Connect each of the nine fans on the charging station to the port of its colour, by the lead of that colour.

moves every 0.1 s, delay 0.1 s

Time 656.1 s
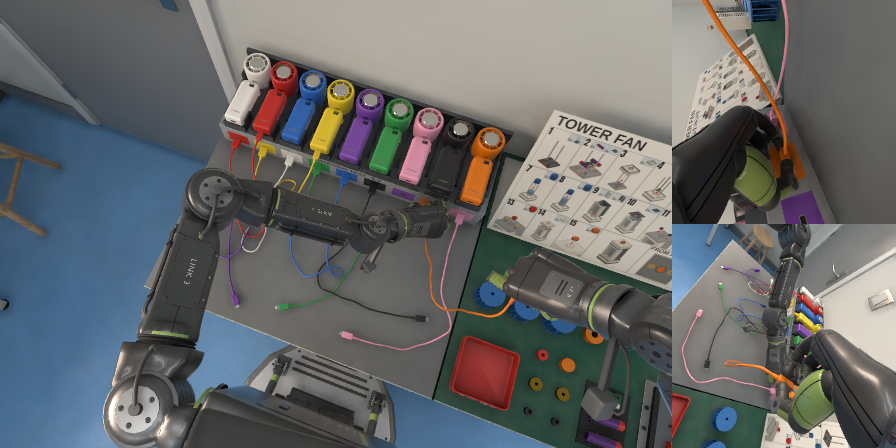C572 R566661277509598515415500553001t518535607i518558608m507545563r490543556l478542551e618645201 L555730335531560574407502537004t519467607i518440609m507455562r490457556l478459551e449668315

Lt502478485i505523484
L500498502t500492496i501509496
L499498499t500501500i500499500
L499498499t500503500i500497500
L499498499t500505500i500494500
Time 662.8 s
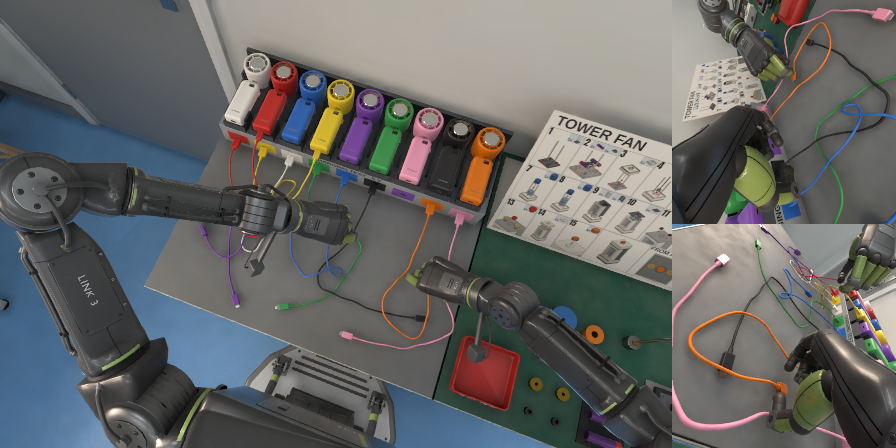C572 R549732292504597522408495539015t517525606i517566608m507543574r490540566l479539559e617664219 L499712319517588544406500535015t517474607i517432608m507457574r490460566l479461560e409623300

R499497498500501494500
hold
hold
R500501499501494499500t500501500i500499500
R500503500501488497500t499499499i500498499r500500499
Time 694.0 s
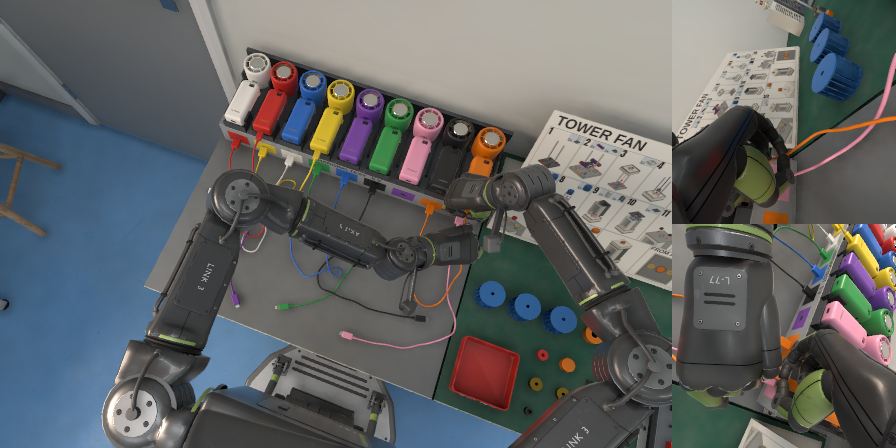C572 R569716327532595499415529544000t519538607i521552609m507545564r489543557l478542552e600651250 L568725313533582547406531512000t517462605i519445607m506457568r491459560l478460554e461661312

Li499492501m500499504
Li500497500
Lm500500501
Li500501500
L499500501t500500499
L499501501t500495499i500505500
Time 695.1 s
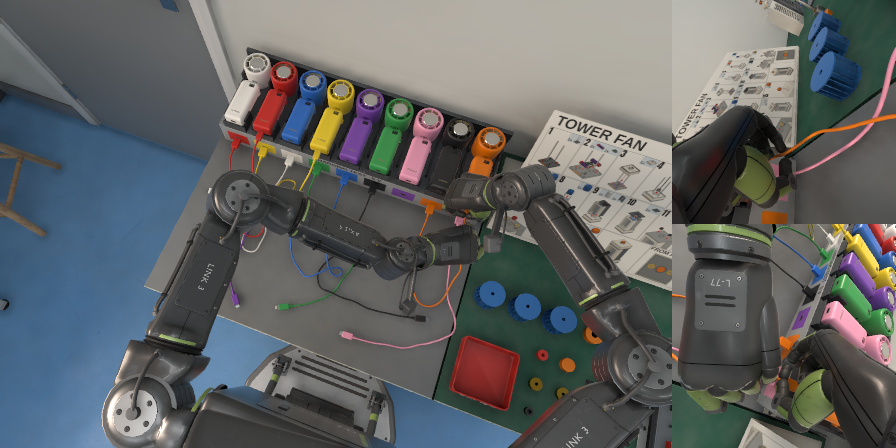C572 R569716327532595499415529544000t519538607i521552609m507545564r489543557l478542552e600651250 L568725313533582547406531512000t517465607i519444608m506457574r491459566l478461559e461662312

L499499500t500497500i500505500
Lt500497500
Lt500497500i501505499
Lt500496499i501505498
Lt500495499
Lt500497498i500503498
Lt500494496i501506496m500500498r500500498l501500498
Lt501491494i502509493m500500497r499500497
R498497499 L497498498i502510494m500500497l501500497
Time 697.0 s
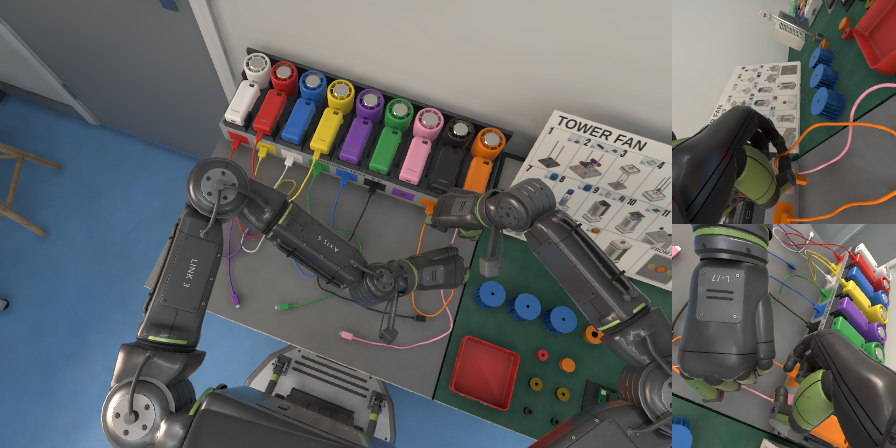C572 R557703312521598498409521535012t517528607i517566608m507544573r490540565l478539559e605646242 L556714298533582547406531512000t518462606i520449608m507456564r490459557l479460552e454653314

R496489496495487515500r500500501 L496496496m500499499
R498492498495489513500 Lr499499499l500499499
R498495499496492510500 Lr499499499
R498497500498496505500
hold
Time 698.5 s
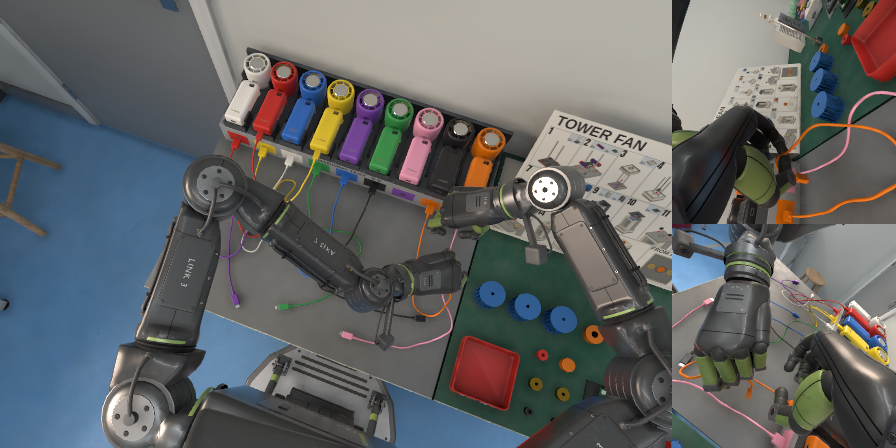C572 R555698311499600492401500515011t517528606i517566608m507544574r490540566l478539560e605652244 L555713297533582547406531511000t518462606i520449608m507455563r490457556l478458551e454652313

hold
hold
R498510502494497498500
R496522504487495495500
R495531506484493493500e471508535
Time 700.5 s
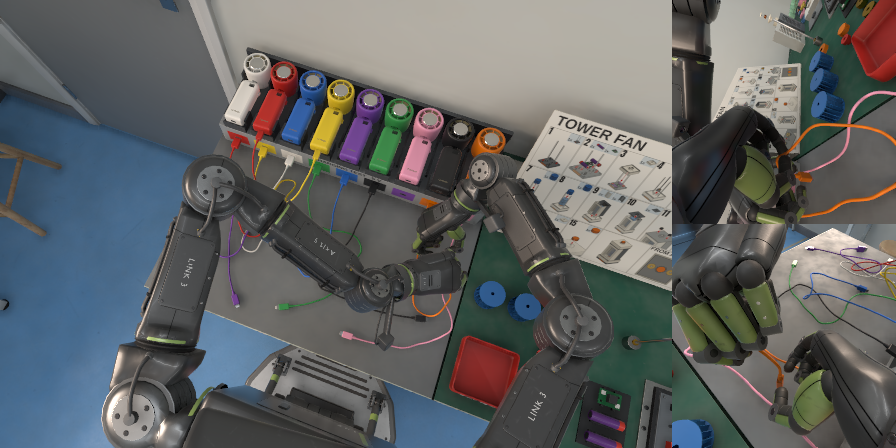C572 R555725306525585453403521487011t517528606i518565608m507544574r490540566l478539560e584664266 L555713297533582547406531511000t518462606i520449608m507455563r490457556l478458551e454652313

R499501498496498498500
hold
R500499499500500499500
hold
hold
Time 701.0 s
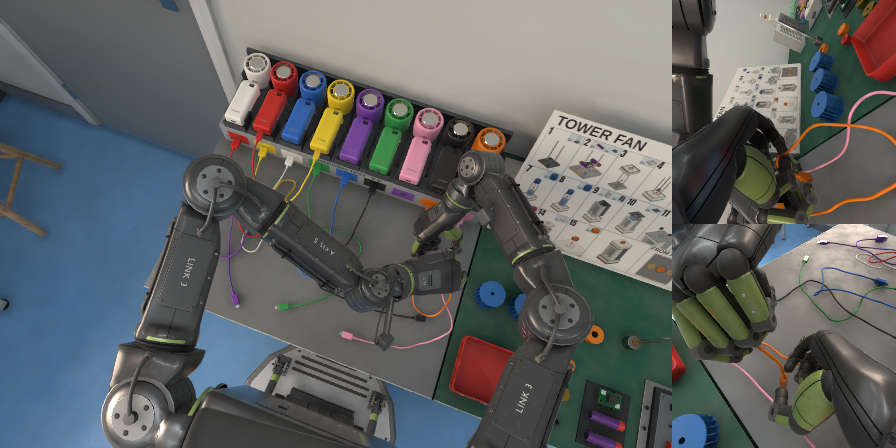C572 R556726306529582450404524483011t517528606i518565608m507544574r490540566l478539560e581664267 L555713297533582547406531511000t518462606i520449608m507455563r490457556l478458551e454652313

R499498498
R499498497t500505500i500495500
hold
Ri500495500
Ri500495500
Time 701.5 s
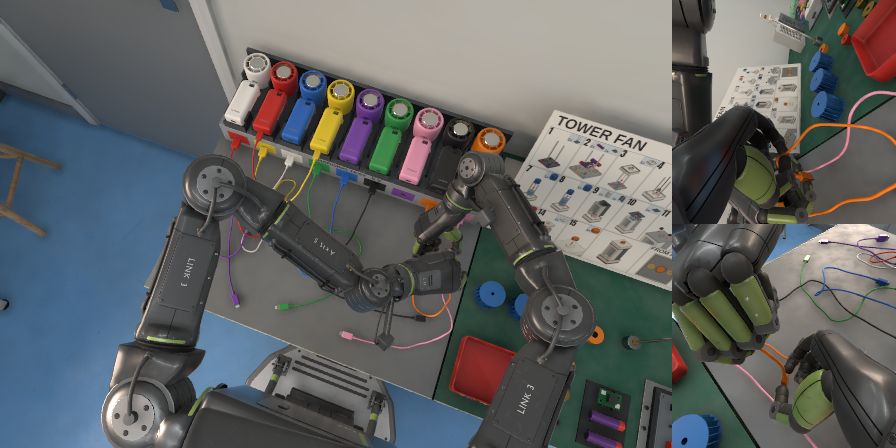C572 R556726305529582450404524483005t517532606i518561608m507544574r490540566l478539560e582664267 L555713297533582547406531511000t518462606i520449608m507455563r490457556l478458551e454652313

Rt500501500i500495500
Rt500498500i500499499
Rt501503498i501496497m500500498r500500498l501500498
Rt501508496i501493495m500500497r500500497
Rt501509496i501492496m500500497r500500497l501500497
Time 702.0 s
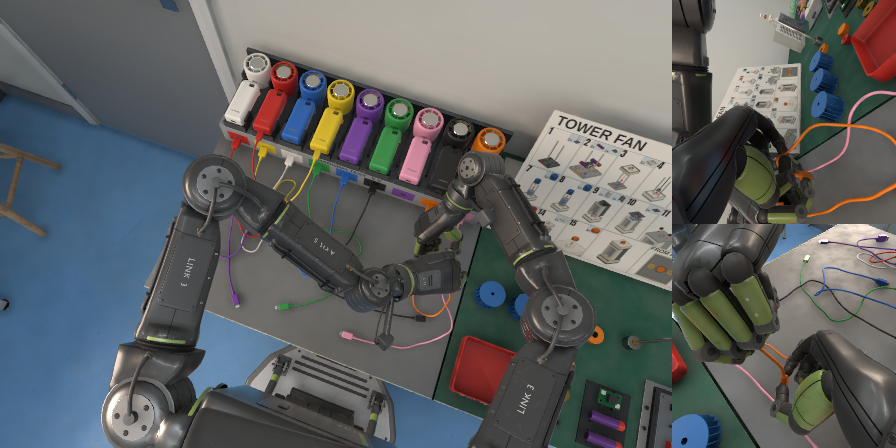C572 R556726305529582450404524483003t518533606i518558607m507544573r490540565l479539559e582664267 L555713297533582547406531511000t518462606i520449608m507455563r490457556l478458551e454652313

Rt501509496i502490495m500500497r500500497
Rt501510496m500500497r500500497l500500498
Rm500500497r500500497l500500498
Rm500500497r500500497l500500498
hold
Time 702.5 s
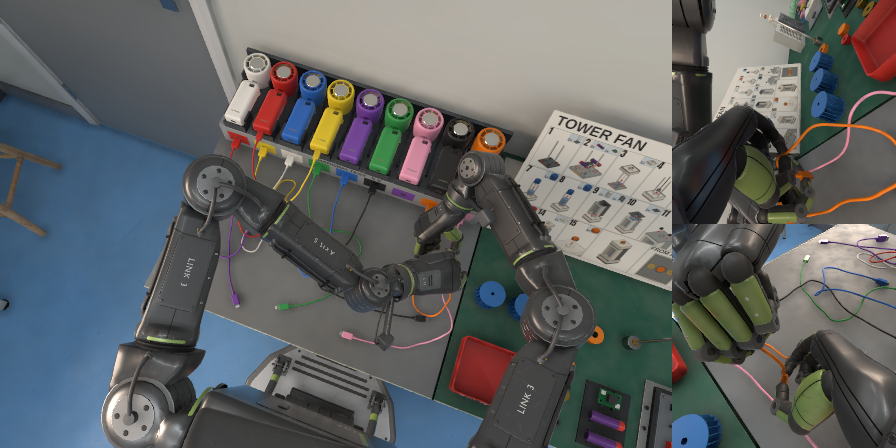C572 R556726305529582450404524483002t518534606i519558608m507544568r490540560l479540555e582664267 L555713297533582547406531511000t518462606i520449608m507455563r490457556l478458551e454652313

Rm500500497r500501497l500501498
hold
Rm500500497l500501498
hold
Rm500501498r499501499l500501498
hold
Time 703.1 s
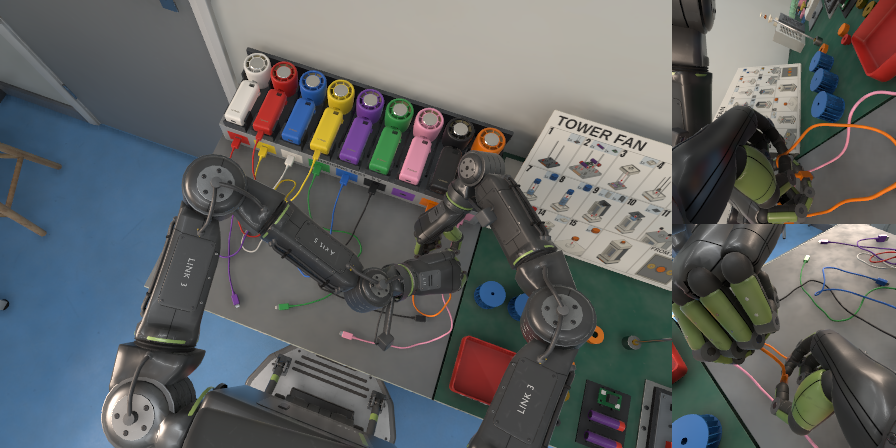C572 R556726305529582450404524483002t518534606i519558608m507545563r490541556l478542551e582664267 L555713297533582547406531511000t518462606i520449608m507455563r490457556l478458551e454652313

hold
Rr500502499
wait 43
Lt500492496i501507495m500500501r500500501l500500501
Lt500499498i500499498m500501505r500502503l500500503
Lt499507501i498490500m500501509r500502507l501502506
Lt499509501i498487501m500501506r500501505l501502505
Lt499509501i498488501r500500503
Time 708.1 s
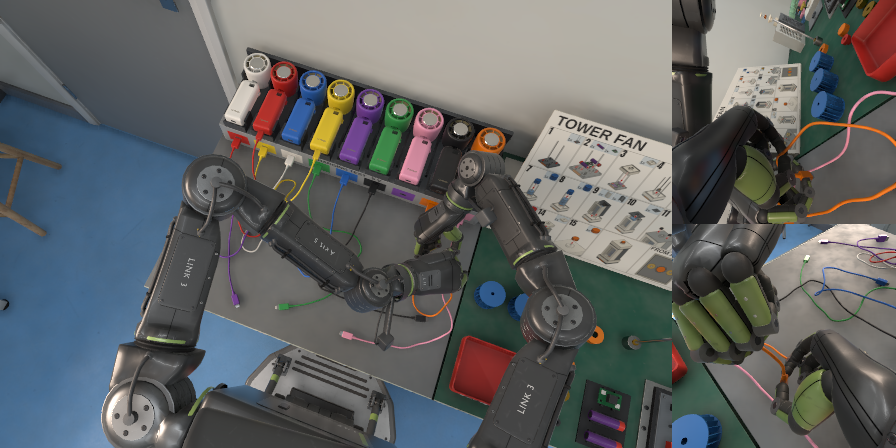C572 R556726305529582450404524483002t518534606i519558608m507545562r490543556l478542551e582664267 L555713297533582547406531511000t518465606i519443607m507456569r490459561l478460555e454652313

Li499495500m500500502r500500502l500500502
Lm500500504r500500502
Lr500500502l500500502
L497494497t500501500i500499500r500500502
L493485494
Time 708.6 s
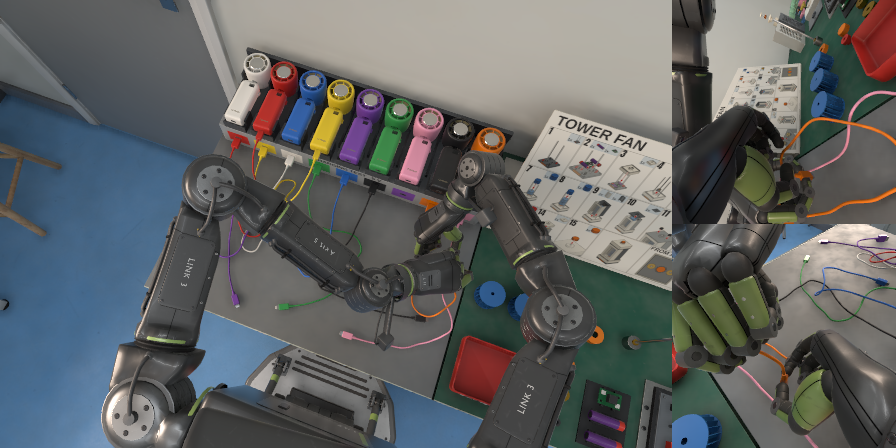C572 R556726305529582450404524483002t518534606i519558608m507545562r490543556l478542551e582664267 L555713297533582547406531511011t517472606i517435608m507457574r490459564l478460559e454651313

L488478493502502500500t500503500i500497500l501501501
L482475494506506501500t500502500
R500498499504500500500 L476479499511512502500
R502495500509502500500 L472487507515517503500e465476497
R504492501515503500500 L471491512518520503500
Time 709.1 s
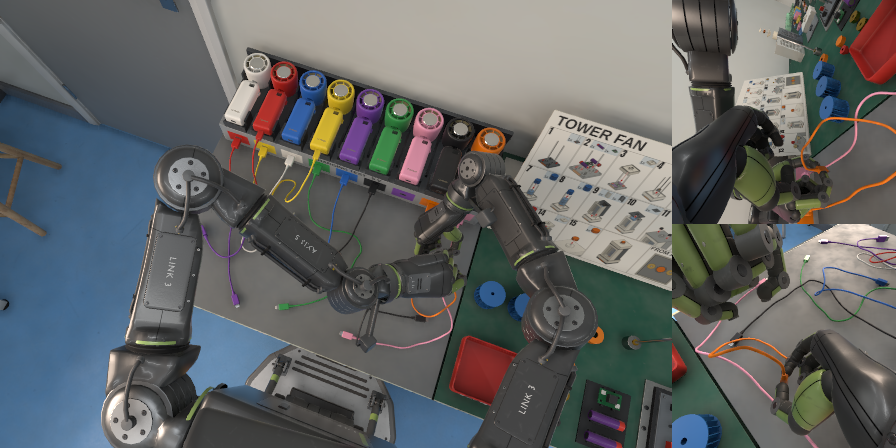C572 R556726305529584454404524485002t518534606i519558608m507545562r490543556l478542551e586662264 L546702296538577552408527528015t517474606i517432608m507456574r490459566l479461560e442639313

R506491502521504500500 L471493512519521503500
R507490502525505501500 L473494512518521502500
R507490502526506501500e533485464 L478494514517521500500
R507490502526506500500 L486494515516522497500
R506491503526505500500 L496495516514523493500
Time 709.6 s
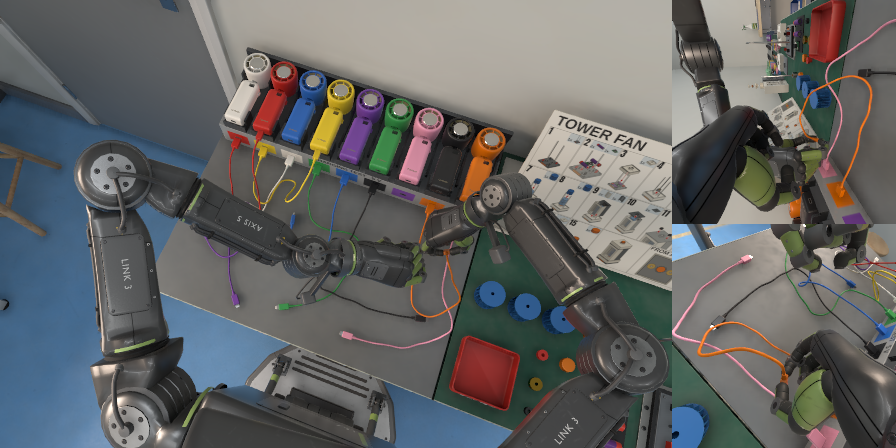C572 R560722308526596490404526505002t518534606i519558608m507545562r490543556l478542551e603654247 L533698303559558556427508568015t517474606i517432608m507456574r490459566l479461560e420638310

R506493505526505501500 L506496516511522489500
R506494507526506501500 L513498516509522487500
R506495509527506501500 L517498516508523485500
R506496510527505500500 L519498516507523484500
R506498510526505500500e510507477 L520498516506522484500
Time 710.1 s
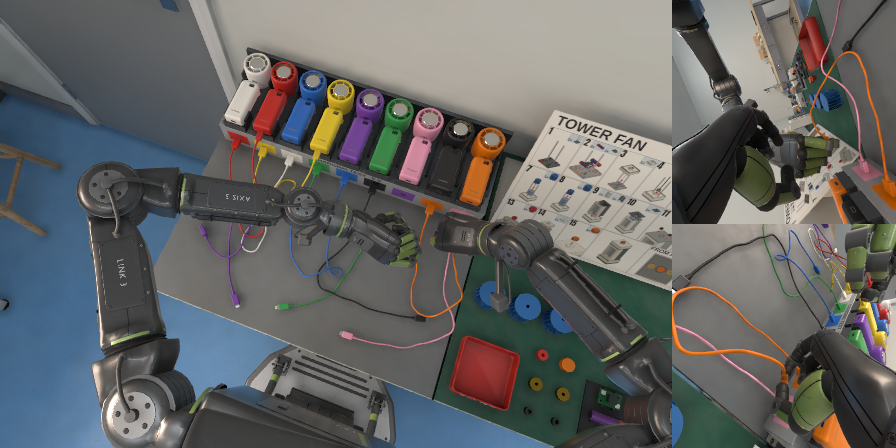C572 R563718314526590536405517526002t518534606i519558608m507545562r490543556l478542551e613656229 L540695312589531533464505593015t517474606i517432608m507456574r490459566l479461560e417668313

R506498510526505500500e509509478 L521497515506522484500
R505498510526505500500e508522481 L519497513505519486500
R504498510525504500500 L514498510504514489500
R504497509522504500500e502544483 L508497506503509493500
R503498507518504500500e499544485 L503499501
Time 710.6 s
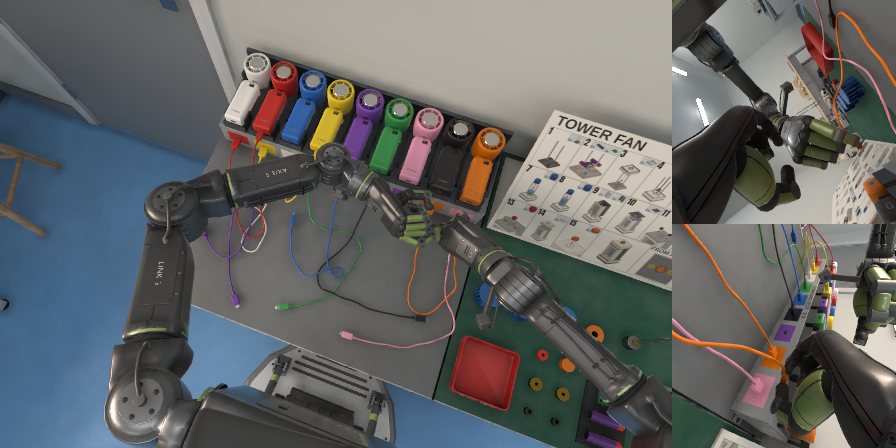C572 R566717322530564570408500539002t518534606i519558608m507545562r490543556l478542551e617670218 L550694318600505501499501600015t517474606i517432608m507456574r490459566l479461560e435681314

R503498505512503499500
L498499500500500500500
L498499500
hold
hold
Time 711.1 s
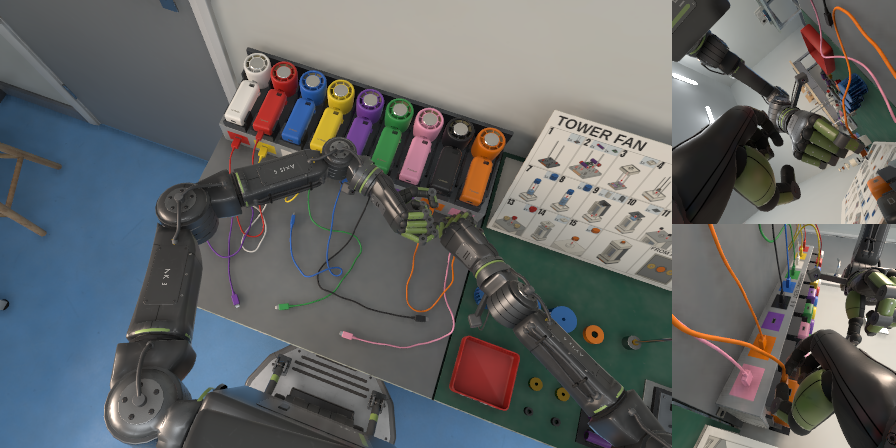C572 R567716324532554578409494542002t518534606i519558608m507545562r490543556l478542551e616677216 L551694318600504499501500600015t517474606i517432608m507456574r490459566l479461560e435681314

hold
hold
hold
L499498499
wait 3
R499497503498500501500t500511494i502489494
R500495507496500501500t500512494i502488494
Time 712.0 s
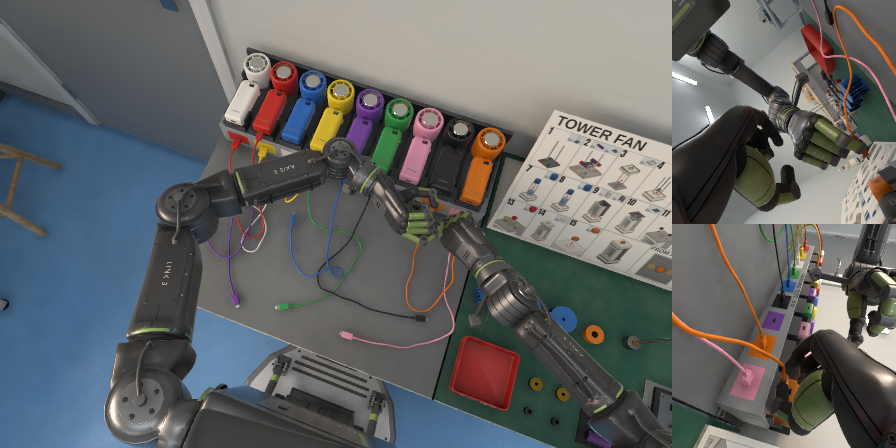C572 R567716324532555577409494542002t518534606i519558608m507545562r490543556l478542551e616676217 L551693318600504499501500600015t517474606i517432608m507456574r490459566l479461560e435681314

R501494509496500500500
R501493509496500500500t501512494
R500495507
R500497505
hold
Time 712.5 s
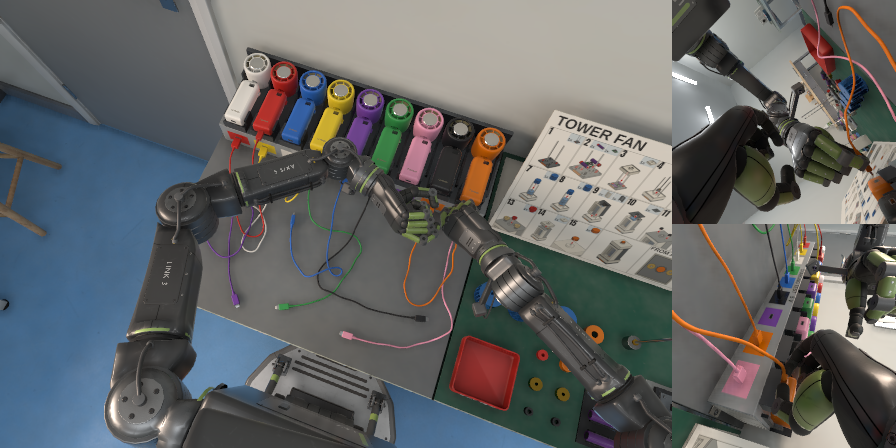C572 R568714329532559574409496542002t517534606i518557609m507545562r490543556l478542551e616671222 L551693318600504499501500600015t517474606i517432608m507456574r490459566l479461560e435681314

hold
hold
R499499500498499500500
R500499501497498500500
R501498501
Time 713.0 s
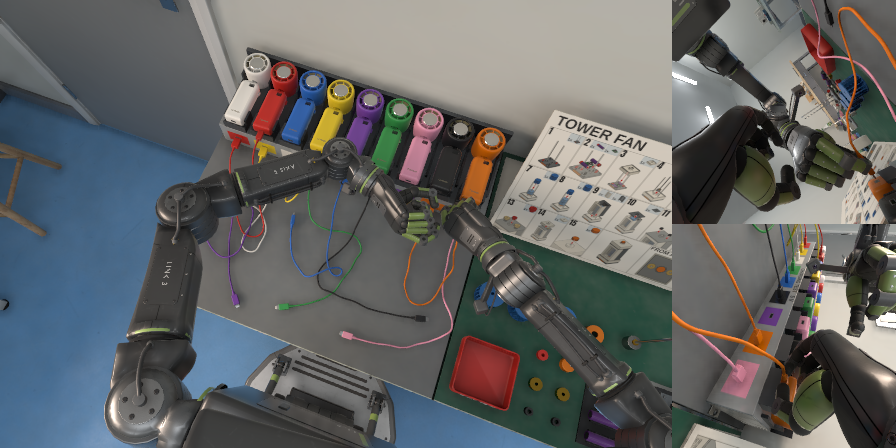C572 R568714329531561573409497541002t517534606i518557609m507545562r490543556l478542551e616669223 L551693318600504499501500600015t517474606i517432608m507456574r490459566l479461560e435681314

R500498501
hold
R499499500
hold
R499499500
hold
R499499500
R499499501
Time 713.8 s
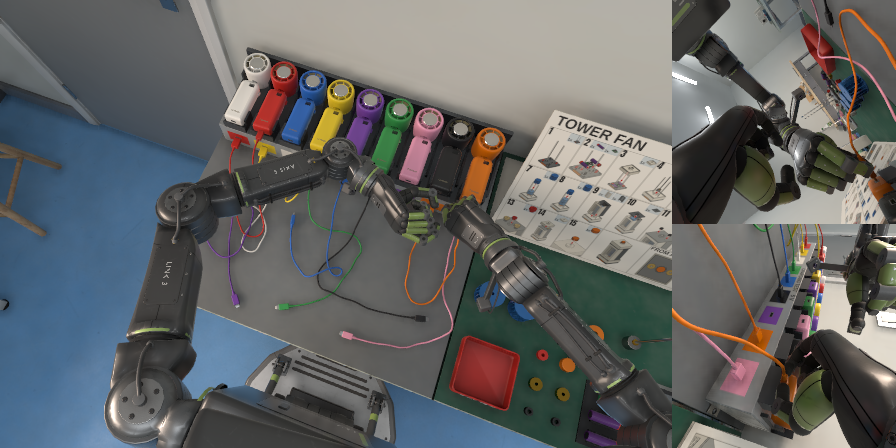C572 R569714330531561573409497540002t517534606i518557609m507545562r490543556l478542551e616669223 L551693318600504499501500600015t517474606i517432608m507456574r490459566l479461560e435681314

hold
hold
R500499500
hold
hold
R499499499t503516491i504484489
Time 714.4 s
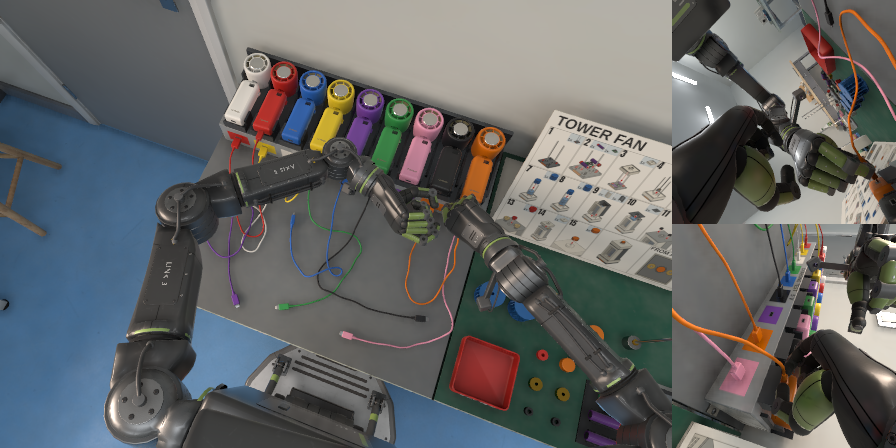C572 R569714330531561573409497540002t517534606i518557609m507545562r490543556l478542551e616669224 L551693318600504499501500600015t517474606i517432608m507456574r490459566l479461560e435681314

Rt503517490i504483488
Rt503518490i504482488
hold
R499498500
R499498501
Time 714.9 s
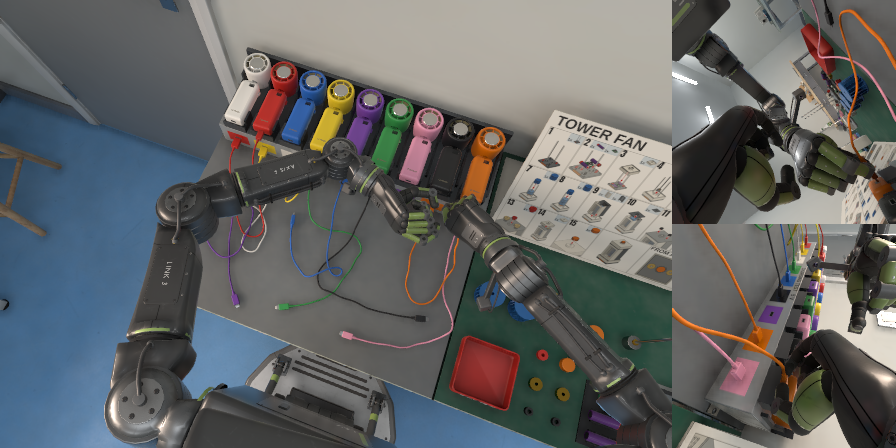C572 R569714330531561573409497541002t518534607i518557609m507545562r490543556l478542551e616669223 L551693318600504499501500600015t517474606i517432608m507456574r490459566l479461560e435681314

R500499501
R501499502
hold
hold
hold
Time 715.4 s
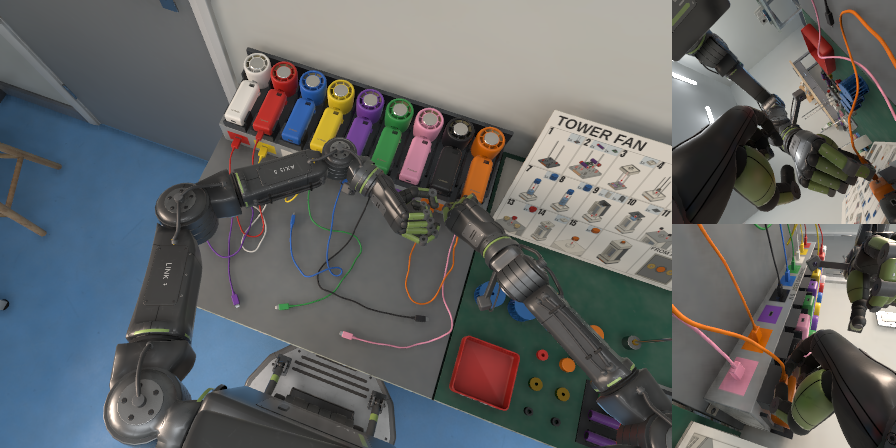C572 R569714331530561573409497540002t519534607i518557609m507545562r490543556l478542551e615668224 L551693318600504499501500600015t517474606i517432608m507456574r490459566l479461560e436681314

hold
hold
hold
hold
R501499501499500499500t502523486i505478484
R501499502499500498500t502524484i506477482
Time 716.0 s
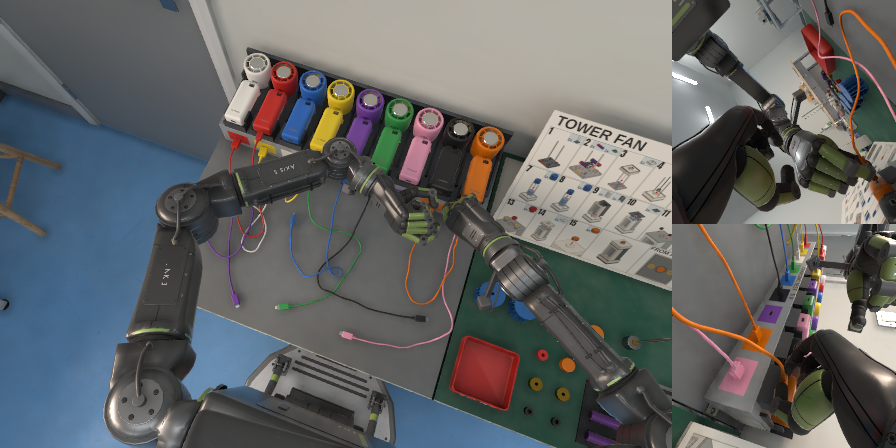C572 R569714331531562573408498540002t519534607i518557609m507545562r490543556l478542551e615668224 L551693318600504499501500600015t517474606i517432608m507456574r490459566l479461560e436681314

hold
R502499503500500498500
R503499503499500498500
R503499503499500497500
R503499504500501499500
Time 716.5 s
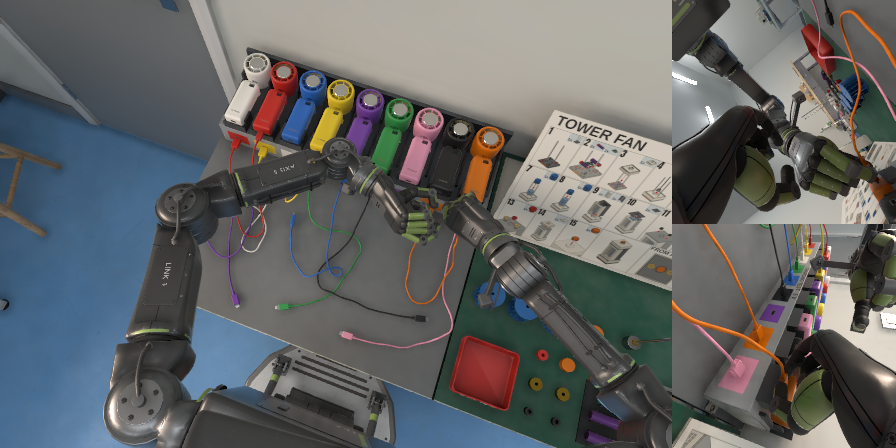C572 R569714331532561572408502540002t520534606i518557609m507545562r490543556l478542551e615667226 L550693318600504499501500600015t517474606i517432608m507456574r490459566l479461560e436681314

hold
hold
R503500502500500499500
L499499499
R502499501500500499500
